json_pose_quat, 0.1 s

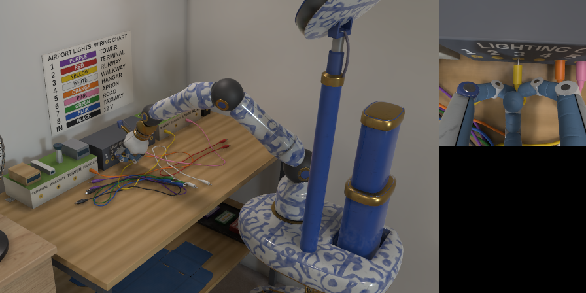R 673 155 24, 50 3 -87, -39 -88 -26, 10, tips 0 -4 130, 11 10 132, 18 -10 95. Base. Camera -513 1339 960, 49 -74 -46, -82 -57 4
{"arm": {"position": [0.673, 0.155, 0.024], "rotation": [0.077, -0.939, 0.229, -0.246], "gripper": 0.010, "thumb": [0.000, -0.004, 0.130], "index": [0.011, 0.010, 0.132], "middle": [0.018, -0.010, 0.095]}, "base": [0.000, 0.000, 0.000]}

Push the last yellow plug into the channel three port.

{"arm": {"position": [0.675, 0.155, 0.024], "rotation": [0.078, -0.940, 0.225, -0.246], "gripper": 0.007, "thumb": [0.000, -0.002, 0.128], "index": [0.010, 0.006, 0.131]}}
